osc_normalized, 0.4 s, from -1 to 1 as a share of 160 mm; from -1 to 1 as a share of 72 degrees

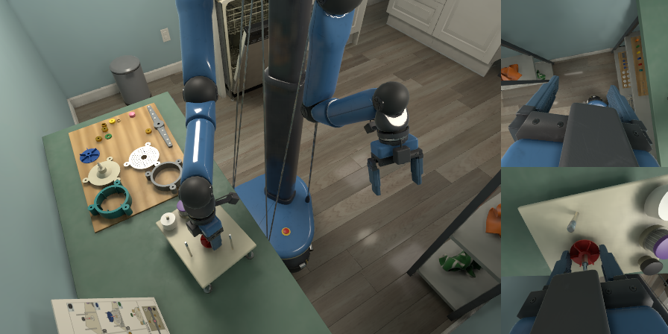R 559 107 111, -1 0 -100, -32 -95 0, 55. L 254 497 267, 24 40 -88, 66 -73 -15, 94. Base. Camera 838 447 930, -52 -35 -78, -52 86 -4

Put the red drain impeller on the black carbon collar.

[-0.001, 0.001, -0.023, 0.000, 0.000, 0.000, -0.38, 0.000, 0.000, 0.000, 0.000, 0.000, 0.000, -1.00, 0.000, 0.000, 0.000]
